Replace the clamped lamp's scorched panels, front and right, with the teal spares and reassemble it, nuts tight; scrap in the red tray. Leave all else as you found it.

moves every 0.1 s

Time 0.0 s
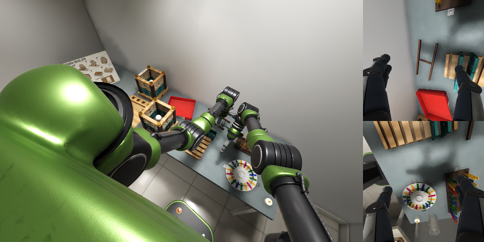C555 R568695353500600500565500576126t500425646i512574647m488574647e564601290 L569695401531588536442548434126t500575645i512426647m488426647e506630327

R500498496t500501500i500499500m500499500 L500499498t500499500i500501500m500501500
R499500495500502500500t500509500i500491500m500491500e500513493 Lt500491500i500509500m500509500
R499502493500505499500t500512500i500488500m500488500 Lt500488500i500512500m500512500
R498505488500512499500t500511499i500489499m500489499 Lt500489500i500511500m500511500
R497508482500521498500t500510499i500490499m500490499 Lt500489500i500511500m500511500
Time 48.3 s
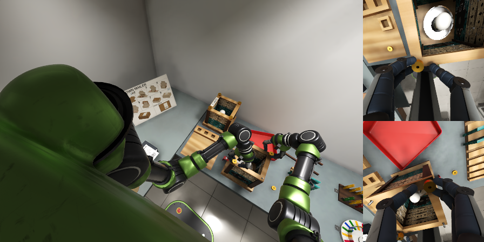C555 R623692338500600499567500425030t500479645i512525648m488528648e583634255 L571691321500600501566501425029t500520645i512473648m488475647e485652292

R517497499501504499500i500491498m500491498 L481500500499505500500i500508499
R503500487501504500500i500498499m500488497 L494500513i500511498m500502500
R491501484i500501500m500491498 L506501514m500499500
R487501489 L511502509500501500500i500502499
Li500499500
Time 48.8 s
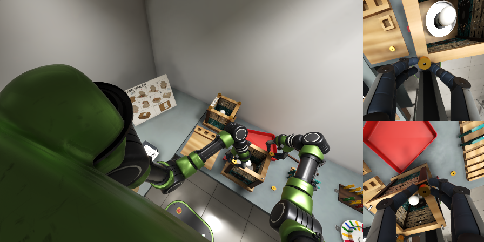C555 R624692335500600501563501422023t500479645i512519646m488519646e582636253 L569692323500600500563500422023t500521645i512482646m488481646e485652292

R495500497
hold
hold
Lt500499500
Rt500504500i500496500m500500501 Lt500495500i500504500m500504500
Rm500501500
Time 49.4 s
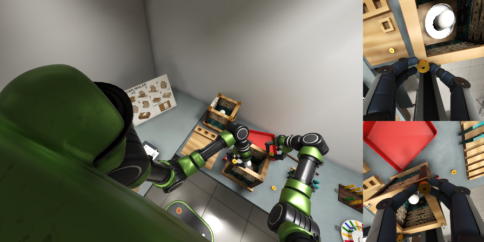C555 R624692335500600500563501422021t500480645i512519646m488518646e582636252 L570692323500600500563500422021t500520645i512481646m488481646e486651293

Rt500504500i500496500m500501500 Lt500495500i500504500m500504500
Rt500503499i500498499m500496499 Lt500501500i500499500m500504500
Rt500510496i500492497m500491497 Lt500498499i500501499m500500501
Rt500516493i500487495m500486495 Lt500491496i500507497m500505498
Rt500517492i500486494m500486495 Lt500484493i500512496m500509496
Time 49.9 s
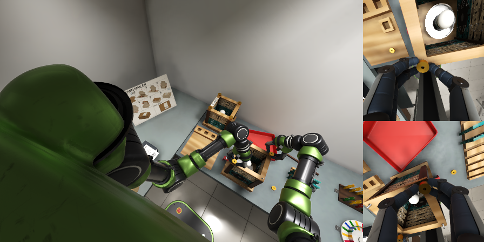C555 R624692335500600500563501422016t500483645i512516646m488517646e582636252 L570692323500600500563500422018t500518645i512482646m488484647e486651293

Ri500486495m500486495 Lt500485494
R499498499500497500500 L499499500500497500500t500487495
R499498499500493500500m500486495 L499498500500493500500
R499497499500485500500 L499498500500486500500m500509497
R499497499500476500500 L499497500500478500500t500485494i500512496m500510496
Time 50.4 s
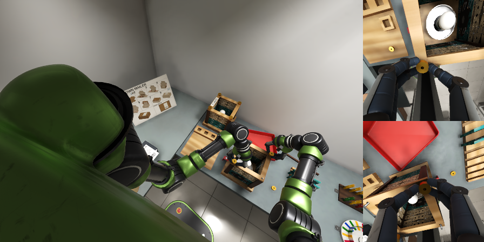C555 R623692335500600500568500427015t500484644i512516646m488516646e583635253 L570692323500600500568500427015t500516644i512484646m488485646e485652292

R498496499500469500500 L499497500500472500500t500483493i500513495m500512495
R499494499500466500500 L499496500500468500500
R499492499500466500500 L499495500501468500500t500482493i500514495m500513495
R499491500500468500500 L499494499501469499500
R500486500501476500500 L499491499501474499500
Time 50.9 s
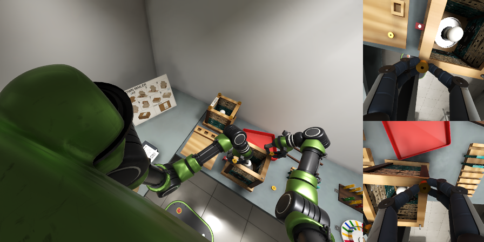C555 R623691335500600500593500464014t500484644i512515646m488515646e587628259 L570691324499600500592500462014t500516644i512484646m488485646e480653288

R500483498 L499487499500482499500
R503482490500498500500 L495484505500490499500
R507486479500509501500t500510497i500490496m500493498 L489484512
R512497465500518501500 L479492522500498499500
R517509453500525502500 L469505529500499499500
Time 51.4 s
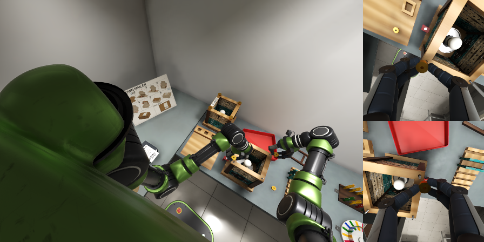C555 R626685329499600501594501467014t500484644i512516646m488515646e588631256 L567685327501600500597499478014t500515644i512484646m488485646e478654287

R517524447500528501500 L461519532500499499500
R515537447500530501500 L457531532
R510547450500529500500 L456538530500499500500
R506553454499528500500 L456543529
R503557458499527499500 L457545528
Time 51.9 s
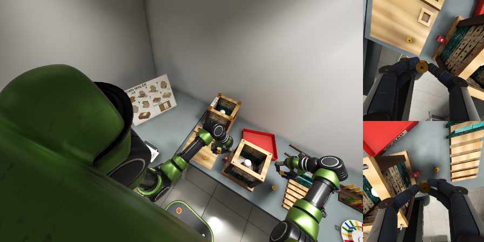C555 R632698311498600501576502435014t500484644i512516646m488515646e582643238 L552696339502600499598498479014t500515644i512484646m488485646e470655285

R502559461499526499500 L458546526
R501560463500526499500t500511496m500492497 L459547525501500501500
R500561464500525499500t500513495i500488495m500490496 L459548524
R499558469500522499500t500515494i500486495m500489496 L460548523501499501500
R499552475499519499500i500486494m500488495 L462549522
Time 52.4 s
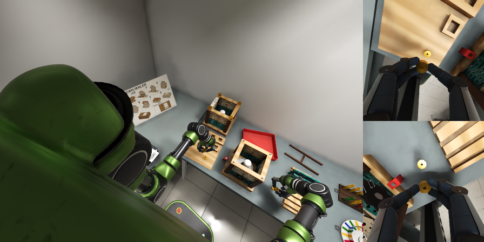C555 R633726294499600501544501410014t500484644i512516646m488515646e574649227 L533718351501600500598499479014t500515644i512484646m488485646e467655284

R499542483499513498500 L467548520
R499533490500508499500 L473544516501500501500
R499525495500504499500 L482537511
R500520498t500512495i500488495m500491496 L489530505
R500514499t500509496i500490496m500493497 L495523502
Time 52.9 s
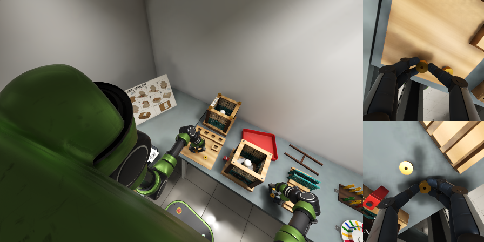C555 R633740289500600500532500405014t500484644i512516646m488515646e574649226 L523735357500600500598500480014t500515644i512484646m488485646e468655287

R499507499 L497518500
R499502499 L498513499
Rt500512496i500489496m500491497
Rt500514495i500487495m500490497 Lt500484493m500514494
Rt500515494i500486494m500489496
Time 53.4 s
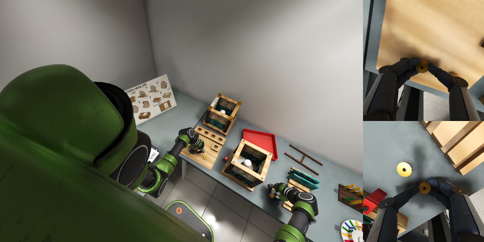C555 R633742290500600500532500405014t500484644i512515645m488515645e575649227 L523741358500600501598500480014t500515644i512484646m488485646e469655289

hold
hold
R500499500500500500500
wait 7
Rt500514495i500487495m500490497 Lt500486495i500513495m500513495
R499500499t500506498i500494498m500495499 Lt500494498i500506498m500506498
Rt500499500i500501500m500501500 L500500500t500501500i500499500m500499500
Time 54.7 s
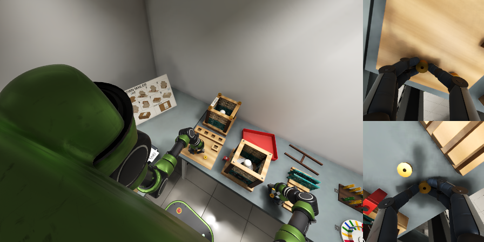C555 R633742290500600500532500405015t500484644i512516646m488515646e575649227 L523741358500600501598500480015t500516645i512484646m488485646e469655289

R498501499t500498500i500502500m500502500 Lt500502500i500498500m500498500
Rt500497500i500503500m500503500 Lt500503500i500497500m500497500
Rt500497500i500503500m500503500 Lt500503500i500496500m500496500
Rm500503500 Lt500507500i500492500m500492500
Rt500498500i500503500m500503500 Lt500509501i500492501m500491501
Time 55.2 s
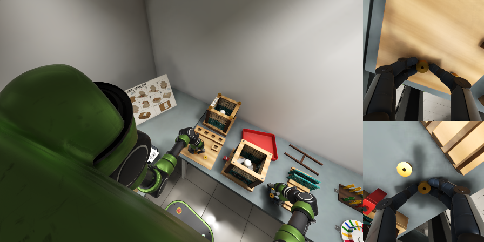C555 R633742290500600500532500405021t500480644i512519645m488518645e575649227 L523741358500600500598500480026t500521645i512478646m488479646e469655289

Rm500503500 Lt500509501i500492501m500492501
Lt500507501i500494501m500493501
Rt500499500m500502500 Lt500505501i500495501
R500498499 L499496499
R500495500 L499490499t500495499i500503500m500504500
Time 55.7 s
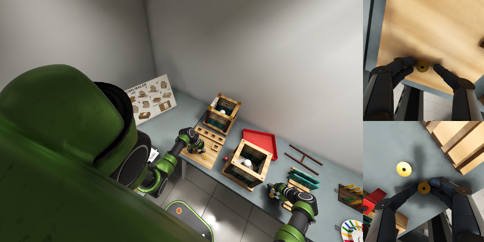C555 R633742289500600500532500405025t500479644i512520645m488521645e575649227 L523740358500600500598500480040t500529646i512472647m488472647e469655289

R500488500m500500501 L502479498t500486496i500511497m500511497
R499482499t500499501i500501501m500501501 L505467497500501500500t500479493i500517495m500517495
R499481499t500498501i500502501m500501501 L514456493499503500500t500503501i500499500m500499500
R499484498m500501500 L523449490499506500500i500493502m500493502
R500489499m500501500 L533447486499508499500m500491503
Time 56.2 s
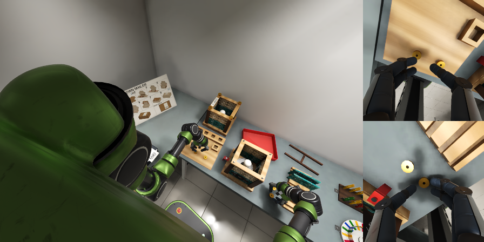C555 R633736289500600500532500405028t500477645i512522646m488522646e573650225 L528725356500600500597500476029t500523645i512477646m488478646e468655286

L538448484500509499500
L541449483500509499500
Rt500499500 L543450482499509499500
L544451481499509499500
L545453480499509499500
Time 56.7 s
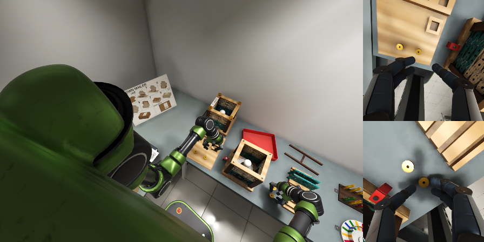C555 R633735289500600500532500405029t500476645i512522646m488522646e572650225 L546704349501600500593499463034t500526645i512475646m488475647e472654289

L546455479500509499500
L548457479500509499500
R499499500 L550463477500510500500
L553470476500510500500
L549483476500510501500
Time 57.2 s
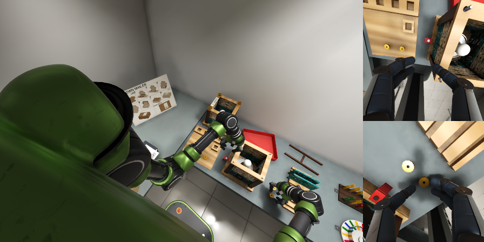C555 R633735289500600500532500405029t500476645i512522646m488522646e572650225 L565689341501600500588499452034t500526645i512475646m488475647e483652295

L542494479500509501500
L529508485
L516519492500503500500
L506524496
L500523498
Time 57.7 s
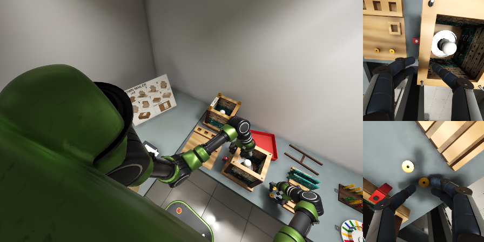C555 R633735289500600500532500405029t500476645i512522646m488522646e572650225 L577693335500600500584500445034t500526645i512475646m488475647e491649297

L498516499
hold
L499503500
hold
hold
hold
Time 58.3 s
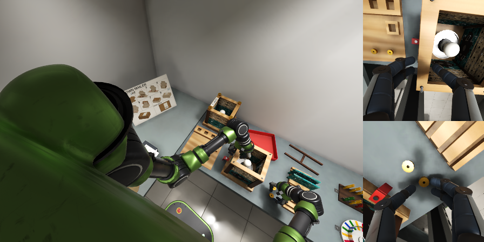C555 R633735289500600500532500405029t500476645i512522646m488522646e572650225 L577697335500600500584500445034t500526645i512475646m488475647e490650297

Lt500495500i500504500m500505500
hold
Lt500495500i500504500m500505500
Lt500495500i500504500m500505500
Lt500495500i500504500m500505500
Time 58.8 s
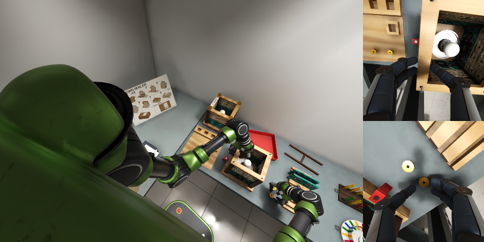C555 R633735289500600500532500405029t500476645i512522646m488522646e572650225 L577697335500600500584500445023t500520645i512480646m488481647e490650297

Lt500501500i500504500m500505500
Lt500501500i500504501m500500499
Lt500490496i500505498m500507497
Lt500477491i500512495m500515494
Lt500468483i500521490m500523490
L499497499i500522490m500524490
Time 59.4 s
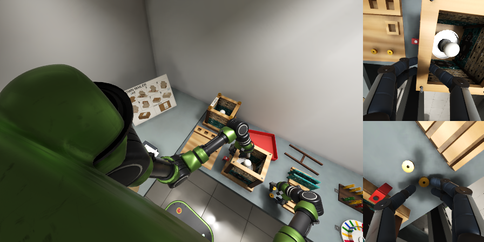C555 R633735289500600500532500405029t500476645i512522646m488522646e572650225 L577697335500600500583500445018t500517644i512483646m488482646e490650297

L498492500
L498486500t500472485m500525489
L498480500
L498476500
L498475501
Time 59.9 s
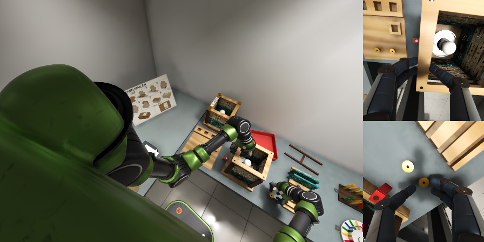C555 R632735289500600500532500405029t500476645i512522646m488522646e572650225 L576690335500600500583500445017t500518644i512483646m488483646e491649297

L495477504499500498500
L487484511498500496500
L478492520497499494500
L467499531496499492500
L459505540496498491500
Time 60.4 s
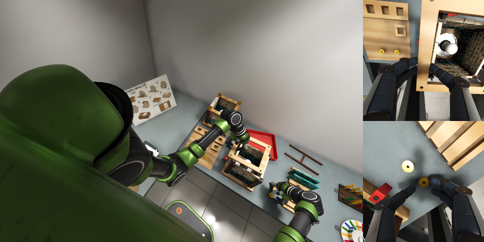C555 R632735289500600500532500405029t500476645i512522646m488522646e572650225 L569686343507600497584493446017t500518644i512483646m488483646e487650299

L454509545496498491500t500471485m500523490
L452514546496498491500
L453517545497499492500
L454520544498499494500
L456526543
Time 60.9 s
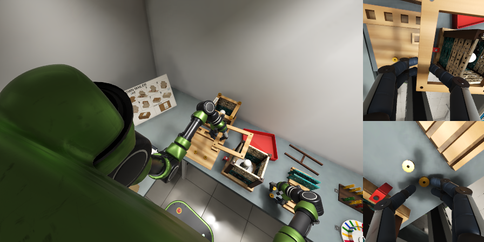C555 R633735289500600500532500405029t500476645i512522646m488522646e572650225 L551693361518598492583480448017t500517644i512483646m488483646e480651302

L460531541
L464539538501500503500
L469545534502500506500
L474550530503500508500
L478553527505500509500
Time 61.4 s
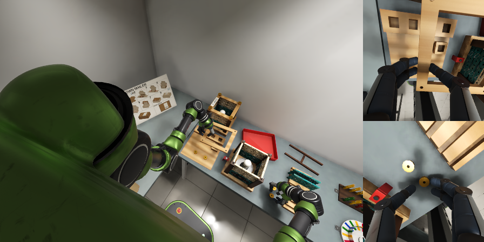C555 R633735289500600500532500405029t500476645i512522646m488522646e572650224 L537711376512599493584486448017t500517644i512483646m488483646e479649310

L483554525505499510500
L487552522505499510500
L491544517505499508500
L495536511
L497527505503500503500
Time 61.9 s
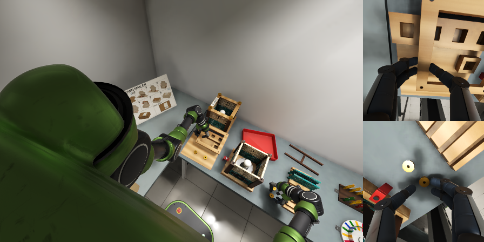C555 R633735289500600500532500405029t500476645i512522646m488522646e572650224 L532731385501600499586499448017t500517644i512483646m488483646e483644320

L498521502
L499517500
L499513500
hold
L499503498
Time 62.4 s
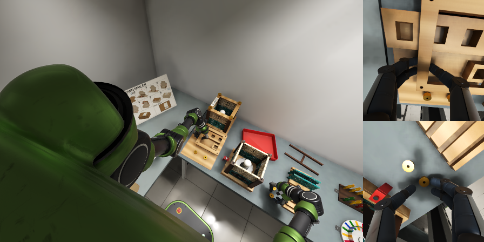C555 R633735289500600500532500405029t500476645i512522646m488522646e572650224 L532737385500600500586500448017t500517644i512483646m488483646e485641324

hold
Li500523489
hold
Lt500474487i500521491m500521492
Lt500488495i500510497m500510497
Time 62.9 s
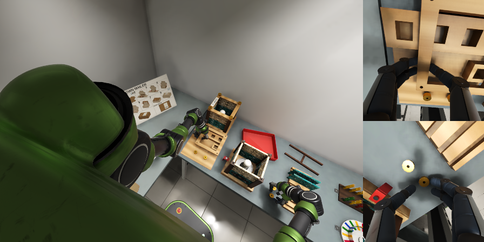C555 R633735289500600500532500405029t500476645i512522646m488522646e572650225 L532737385500600500586500448018t500517644i512483646m488483646e485641324

L500499500t500501500i500499500m500499500
Lt500502500i500498500m500499500
Lt500502500i500497500m500498500
Lt500503500i500497500m500497500
Lt500507500i500494500m500493500
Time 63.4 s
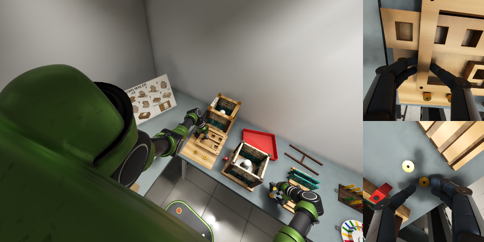C555 R633735289500600500532500405029t500476645i512522646m488522646e572650225 L532737385500600500586500448026t500522645i512479646m488479647e485641325

Li500494500
Lm500495500
Lt500502501
hold
R499498498500497499500 L499494499
R499496497500494498500 L499488499
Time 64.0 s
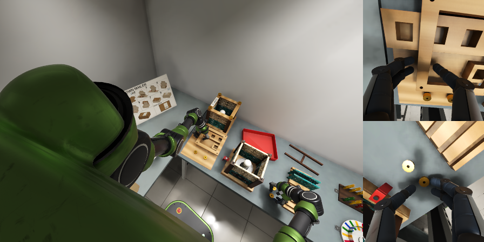C555 R633735289500600500532500405029t500476645i512522646m488522646e572650224 L532737385500600500586500448037t500528646i512474646m488473647e485641324

R498491493499486495500 L499479498
R496486490499478492500 L499471497500502500500
R495481487498470489500 L500472494502509500500
R494477485498465487500 L501478491504519500500
R494475483497462485500 L502486486507529500500
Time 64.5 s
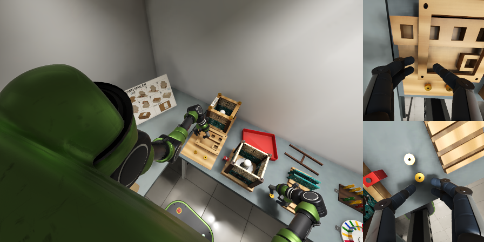C555 R632730286510599500556494417029t500476645i512522646m488522646e567652221 L532728384500600502583501444037t500528646i512474646m488473647e483644319

R494475482497461485500 L503491482509536500500
R494475482497460485500 L505493478510540500500
R494475481497460485500 L505493475510542501500
R494474481497460485500 L506494472510543501500
R494473481497460485500 L506494471510543501500
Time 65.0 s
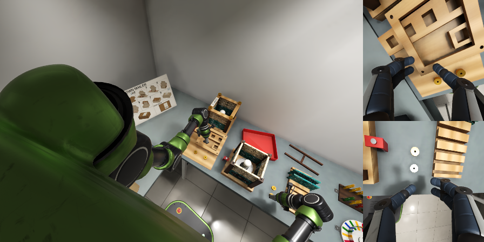C555 R630719278532594510590473466029t500476645i512522646m488522646e559654215 L534724376505599515537513408037t500528646i512474646m488473647e482648311

R494473482497460486500 L506494470510543501500
R495474481497460486500 L506494469509543501500
R495474481497460486500 L506495468509543501500
R495473481496460486500 L507495467509543501500
R495473481496460486500 L507494466509543501500
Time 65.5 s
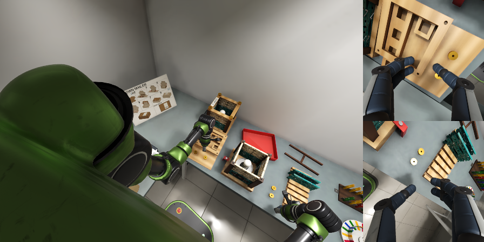C555 R628708271540587528586454520029t500476645i512522646m488522646e551655209 L538722364516596523477526406037t500528646i512474646m488473647e480651300

R495472481496460486500 L507493465509543501500
R495471481497460486500 L507493465509543501500
R495471482497459487500 L508492465508543501500
R495470482496459488500 L508491465508543502500
R495469482495459488500 L508490464507543503500
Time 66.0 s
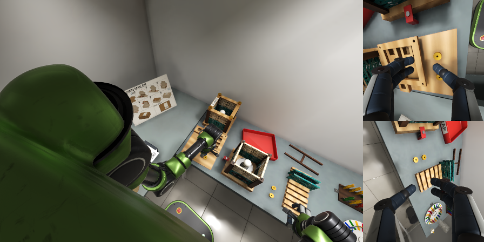C555 R627696264534582547551442564029t500476645i512522646m488522646e544655205 L542719349528594521427535442037t500528646i512474646m488473647e475654290

R496468482494459489500 L509489463507543504500
R496467482494459489500 L510487463506543504500
R496465482493459490500 L510486463506544505500
R496465482493459490500 L511485463506544505500
R496464483493458491500 L512485463506543506500
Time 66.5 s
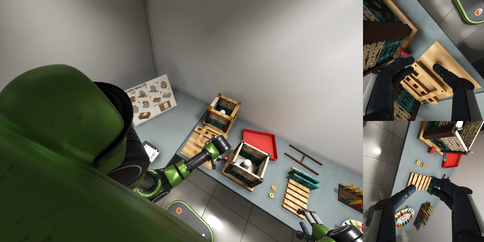C555 R625682257516582555496445583029t500476645i512522646m488522646e543655205 L546714334532594510405533500037t500528646i512474646m488473647e471655284

R496464483492458491500 L513484462505543507500
R496464483492458491500 L513483462505543508500
R496464483492459491500 L514482462505543508500
R496466485493461492500 L515481462505543508500
R496469486493464492500 L516481462505543508500
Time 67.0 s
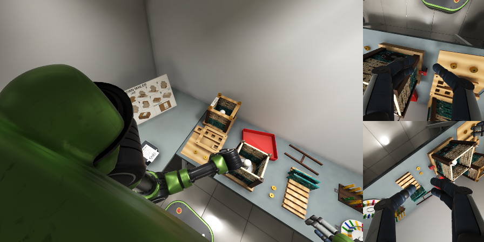C555 R623667251495587549443457570029t500476645i512522646m488522646e547655208 L552707318525597499421520558037t500528646i512474646m488473647e470655282

R497475489494471494500 L517481462505543508500
R497483492496479496500 L518481462505543508500
R498490495498488497500 L518481462505543508500
L519480461505543508500
L519480461505543508500
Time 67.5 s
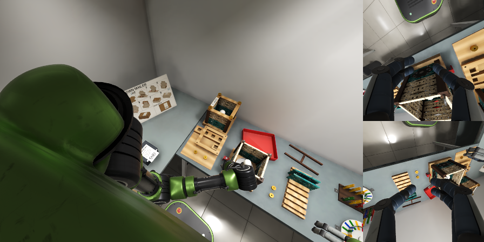C555 R623660247488590542422465553029t500476645i512522646m488522646e551655209 L559699302510599496469507595037t500528646i512474646m488473647e474655281

L519480461505543509500
L519480462505543509500
L519481462505543509500
L519481463505543508500
L518481463506543508500
